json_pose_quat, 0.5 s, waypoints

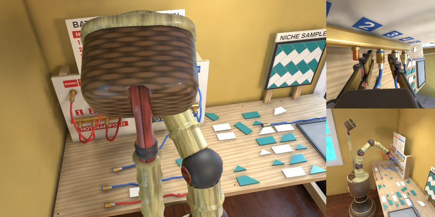R 677 -122 173, 23 -72 -65, -14 -69 71, 38. Base. Camera -318 268 1057, 73 -27 -62, -37 -93 -3
{"arm": {"position": [0.677, -0.122, 0.173], "rotation": [0.395, 0.909, -0.018, 0.135], "gripper": 0.038}, "base": [0.000, 0.000, 0.000]}

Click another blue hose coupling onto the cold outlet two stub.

{"arm": {"position": [0.667, -0.103, 0.190], "rotation": [0.382, 0.913, -0.045, 0.136]}}
